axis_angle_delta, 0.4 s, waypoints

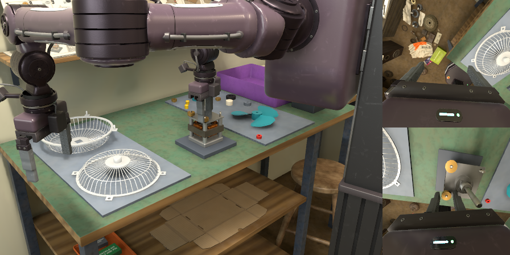R 405 -70 126, 0 0 -100, -1 -100 0, 31. L 443 462 196, 0 0 -100, 33 -95 0, 110. Base. Camera -218 866 589, 54 -74 -41, -81 -58 -1

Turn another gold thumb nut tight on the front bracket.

right position: 0.0 0.0 0.1; rotation: 0.01 0.00 1.00 50.5
left position: 0.0 0.0 0.0
base: 0.0 0.0 0.0
